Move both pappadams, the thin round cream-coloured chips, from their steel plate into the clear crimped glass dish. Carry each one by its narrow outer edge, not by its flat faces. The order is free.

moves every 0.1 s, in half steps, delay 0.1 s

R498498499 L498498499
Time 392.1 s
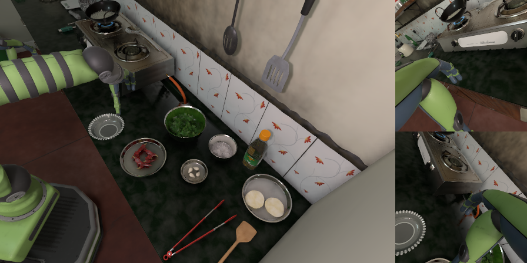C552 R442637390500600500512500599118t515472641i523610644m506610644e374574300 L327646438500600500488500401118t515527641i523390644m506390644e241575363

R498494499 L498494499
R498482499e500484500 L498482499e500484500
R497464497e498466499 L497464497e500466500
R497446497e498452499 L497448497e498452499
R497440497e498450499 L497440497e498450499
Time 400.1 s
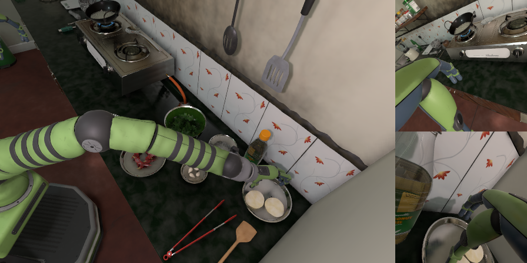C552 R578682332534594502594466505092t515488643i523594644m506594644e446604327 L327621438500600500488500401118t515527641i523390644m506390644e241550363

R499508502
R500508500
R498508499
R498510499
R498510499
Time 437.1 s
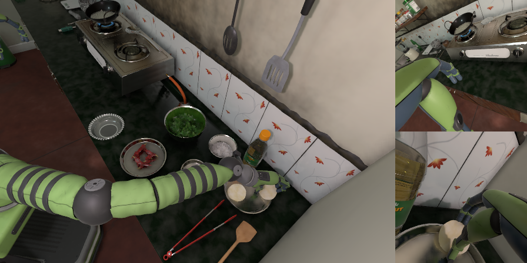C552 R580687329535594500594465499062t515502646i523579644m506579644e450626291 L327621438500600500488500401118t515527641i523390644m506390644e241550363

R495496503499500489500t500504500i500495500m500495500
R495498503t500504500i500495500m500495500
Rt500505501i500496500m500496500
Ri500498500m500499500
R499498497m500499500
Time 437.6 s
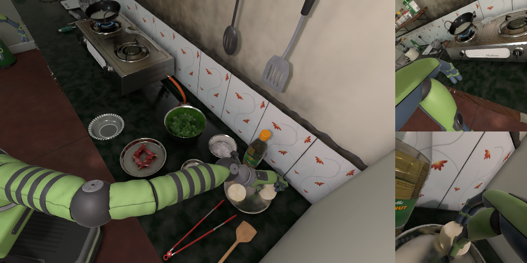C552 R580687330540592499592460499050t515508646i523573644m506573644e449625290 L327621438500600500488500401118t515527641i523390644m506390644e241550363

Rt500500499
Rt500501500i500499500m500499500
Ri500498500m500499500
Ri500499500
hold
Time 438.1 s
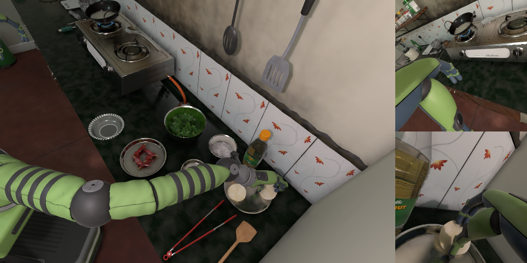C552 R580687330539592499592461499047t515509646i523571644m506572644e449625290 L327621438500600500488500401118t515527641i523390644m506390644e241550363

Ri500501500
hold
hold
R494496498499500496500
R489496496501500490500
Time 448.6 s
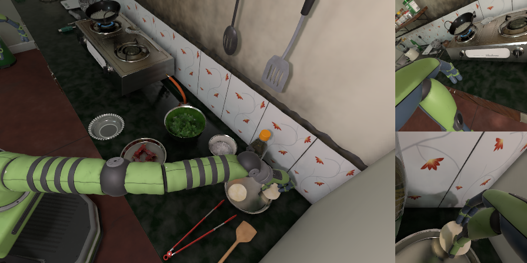C552 R584686330518598500598482499047t515510646i523572644m506572644e455634312 L327621438500600500488500401118t515527641i523390644m506390644e241550363

hold
R494500498t500497500i500502500m500503500
R492502499t500495500i500504500m500504500
R490504499t500495500i500505500
R490504499t500496499i500504499
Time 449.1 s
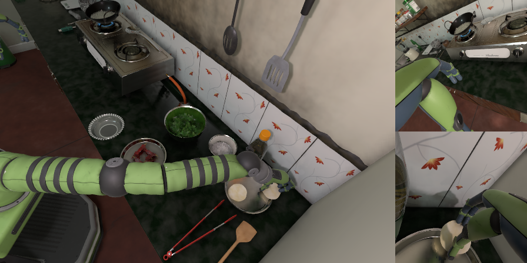C552 R584686330518598500598482499055t515505646i523575644m506575644e454633310 L327621438500600500488500401118t515527641i523390644m506390644e241550363

Ri500501500
Ri500499500
Rt500506501i500495499m500498499
Rt500502500i500499500m500500499
Rm500501500
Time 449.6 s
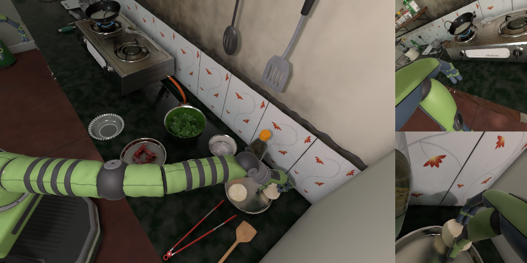C552 R583687330518598500598482499053t515506646i523574643m506575643e454632308 L327621438500600500488500401118t515527641i523390644m506390644e241550363

hold
hold
hold
Rt500497500i500503500m500502500
Rt500491499i500508500m500508500
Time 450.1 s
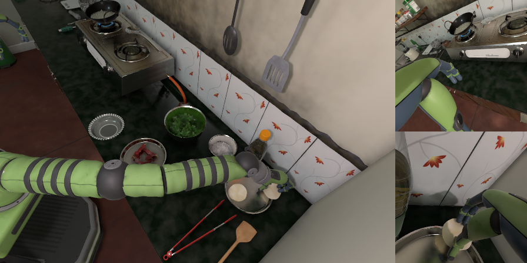C552 R583687330518598500598482499055t515506646i523576644m506576644e454632308 L327621438500600500488500401118t515527641i523390644m506390644e241550363

Rt500488498i500512500m500511500
R496498499i500509500m500509500
R496498499499500502500
hold
hold
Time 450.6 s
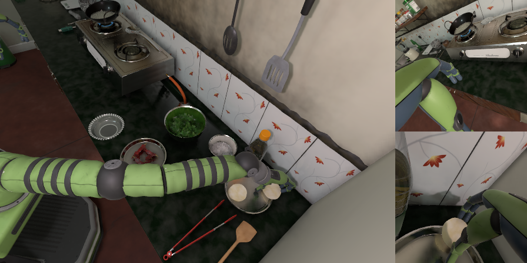C552 R583687330518598500598482499078t515494644i523588644m506588644e454632309 L327621438500600500488500401118t515527641i523390644m506390644e241550363

R496498499
hold
hold
hold
R496498499
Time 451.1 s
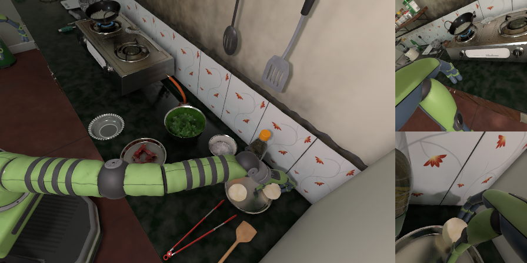C552 R583687330517598500598483499078t515494644i523588644m506588644e454633309 L327621438500600500488500401118t515527641i523390644m506390644e241550363

R496500499501500503500
R496502499
R498504499501500504500
R498502499
R498502499
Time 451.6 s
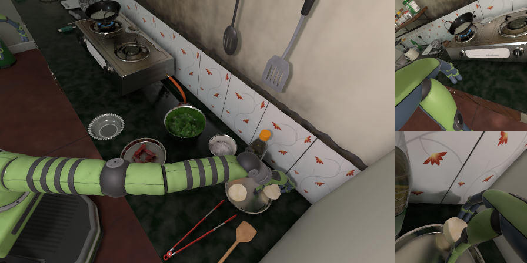C552 R583688330515599500599485499078t515494644i523588644m506588644e455634311 L327621438500600500488500401118t515527641i523390644m506390644e241550363

R496502499499500502500
R496502499
hold
hold
hold
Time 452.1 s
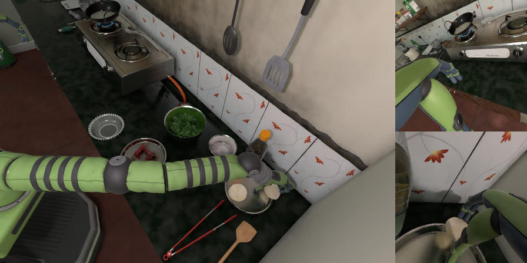C552 R583689330514599500599486499078t515494644i523588644m506588644e455636314 L327621438500600500488500401118t515527641i523390644m506390644e241550363

Rt500505501i500495500m500495500
hold
Ri500495500m500495500
Rt500502501i500499500m500499500
hold
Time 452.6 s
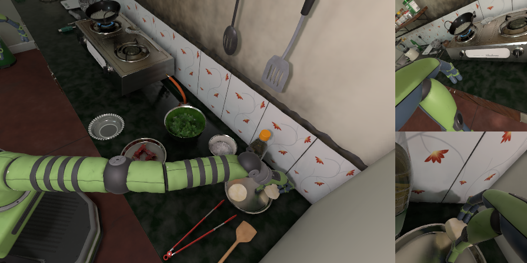C552 R583689330514599500599486499070t515498645i523583644m506584644e455636314 L327621438500600500488500401118t515527641i523390644m506390644e241550363

Rt500503501i500499500m500498500
Rt500502500
hold
Rm500498499
Rt500502500i500499500m500497499
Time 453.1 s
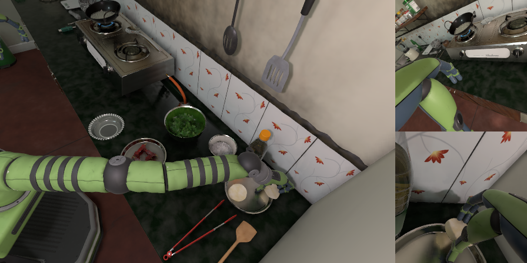C552 R583689330514599500599486499069t515499645i523582644m506584644e455636314 L327621438500600500488500401118t515527641i523390644m506390644e241550363

hold
Rt500503501i500498500
hold
hold
R497492497
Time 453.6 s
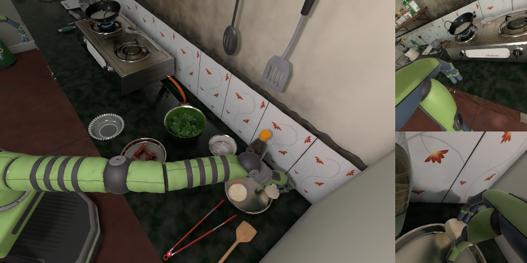C552 R583689330514599500599486499066t515501645i523580644m506583644e455636314 L327621438500600500488500401118t515527641i523390644m506390644e241550363

R497486497t500502500i500499500m500498500
R496478499
R496478501t500499499m500500501
R494484498t500499500m500499501
Rm500499500
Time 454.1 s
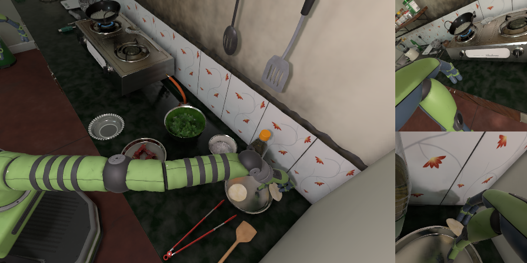C552 R583686330514599500599486499063t515502645i523579644m506581644e455635314 L327621438500600500488500401118t515527641i523390644m506390644e241550363

R497496497
hold
hold
hold
R499490497501500496500
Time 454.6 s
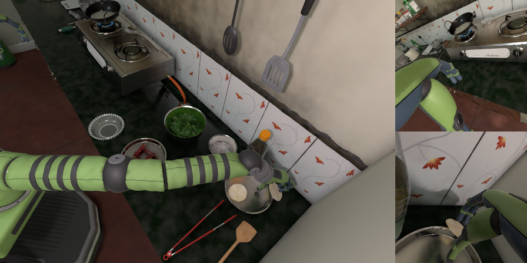C552 R583685330514599500599486499063t515502646i523579644m506579644e455635314 L327621438500600500488500401118t515527641i523390644m506390644e241550363

R499482496500500494500
R500474494499500489500
R502470494501500485500
R506470496501500484500
R512472496500500481500
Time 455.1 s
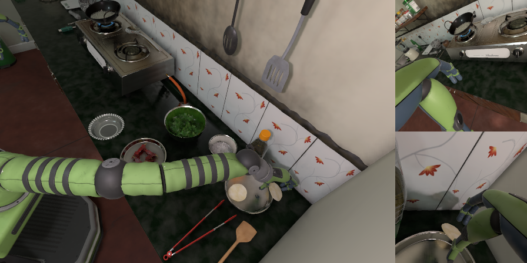C552 R584681329521598500598479499063t515502646i523579644m506579644e454630308 L327621438500600500488500401118t515527641i523390644m506390644e241550363

R520480496500500481500
R526486498500500481500
R526492498501500484500
R523494499501500485500
R517494499499500489500
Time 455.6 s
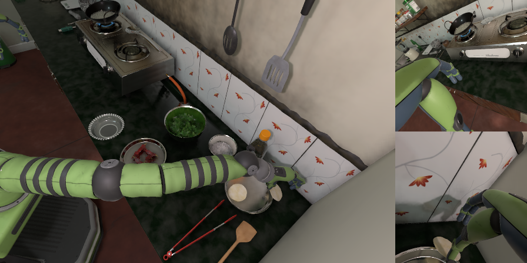C552 R591678329536593500593464499063t515502646i523579644m506579644e454629307 L327621438500600500488500401118t515527641i523390644m506390644e241550363

R513496500501500492500
hold
R501498498
hold
hold
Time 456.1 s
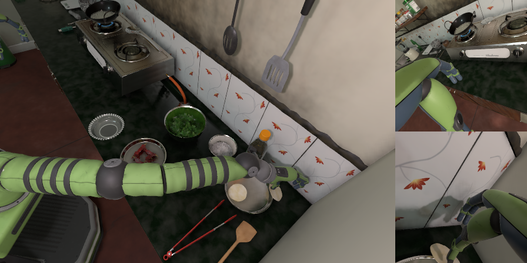C552 R593677329539592500592461499063t515502646i523579644m506579644e454631309 L327621438500600500488500401118t515527641i523390644m506390644e241550363

hold
R496502499
R496506499
R496510499
R494510498
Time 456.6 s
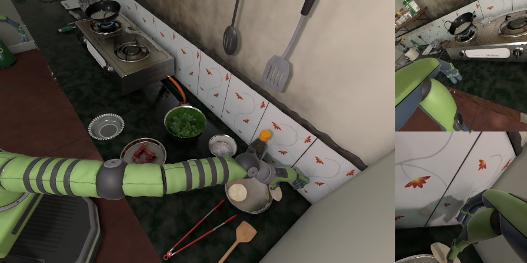C552 R593678329539592500592461499063t515502646i523579644m506579644e454631308 L327621438500600500488500401118t515527641i523390644m506390644e241550363

R492508499
R490506499499500502500
R490506499
R488506498
R490504499499500502500
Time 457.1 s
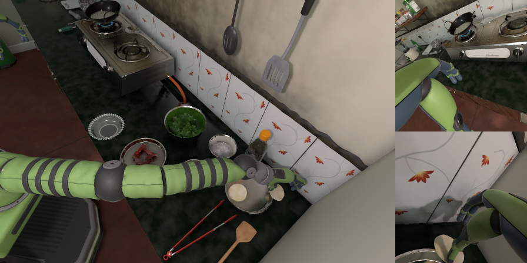C552 R592681329538592500592462499063t515502646i523579644m506579644e454631307 L327621438500600500488500401118t515527641i523390644m506390644e241550363

R490502499501500503500
R494500500501500503500
hold
hold
hold
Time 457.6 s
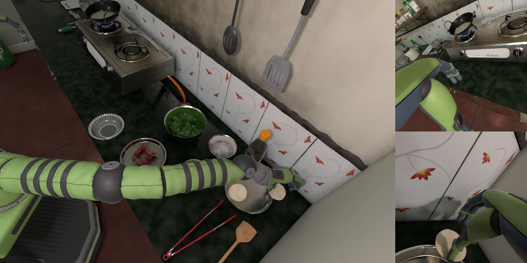C552 R591682329537593500593463499063t515502646i523579644m506579644e454630306 L327621438500600500488500401118t515527641i523390644m506390644e241550363

R498500499
R498502499
R498504499
R496502499
R494502498499500502500
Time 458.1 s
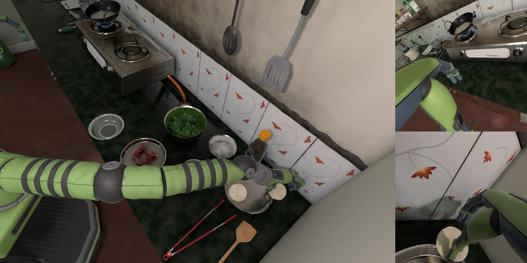C552 R591683329537593500593463499063t515502646i523579644m506579644e454631306 L327621438500600500488500401118t515527641i523390644m506390644e241550363

hold
R492498499
R492498499499500502500
hold
hold
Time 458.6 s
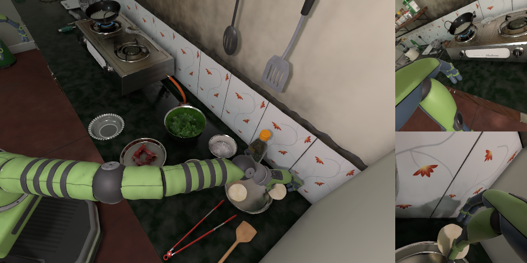C552 R590683329535594499594465499063t515502646i523579644m506579644e453630305 L327621438500600500488500401118t515527641i523390644m506390644e241550363

hold
hold
Rt500499499
R496498499t500502500i500498500m500499500
R496500499t500501500m500498500
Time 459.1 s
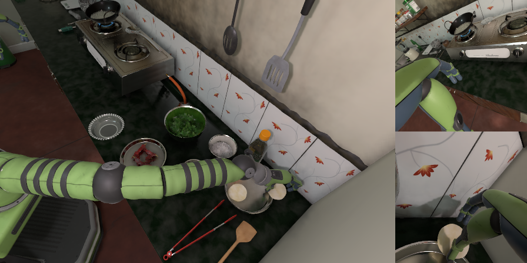C552 R590683329535594499594465499063t515501645i523579644m506579644e454630306 L327621438500600500488500401118t515527641i523390644m506390644e241550363

Rt500502501m500499500
Rt500503501i500498500m500499500
R496498499t500501500i500499500
R496498499502500501500t500502500i500498500m500499500
Rt500502500m500499500
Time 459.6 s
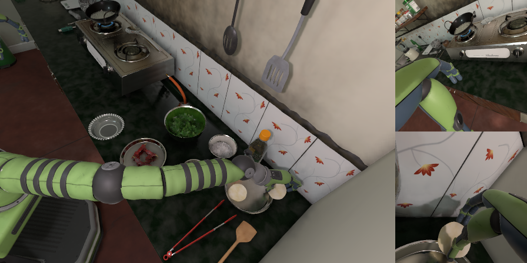C552 R590684329535594499594465499058t515504646i523576644m506578644e453630305 L327621438500600500488500401118t515527641i523390644m506390644e241550363

Rt500501500
Rt500499500i500501500
hold
hold
R498498499499500502500
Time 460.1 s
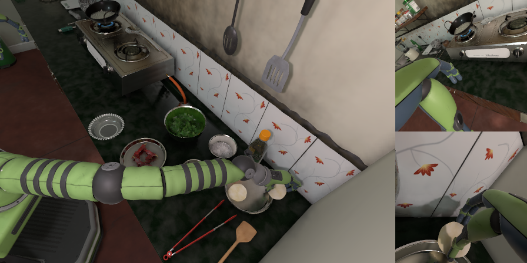C552 R590684329535594500594465499057t515505646i523576644m506577644e454630305 L327621438500600500488500401118t515527641i523390644m506390644e241550363

R498500499
R496500501501500504500
R494500500501500504500
R494500500500500506500
R494500498500500506500
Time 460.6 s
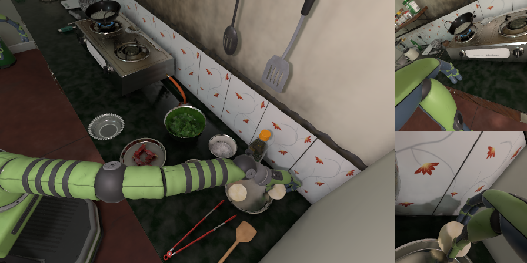C552 R589685329531595500595469499058t515504646i523577644m506577644e454632307 L327621438500600500488500401118t515527641i523390644m506390644e241550363

R492500498499500508500t500501500
R492500498499500508500
R492500499499500508500
R494500500500500506500
R494500500500500506500
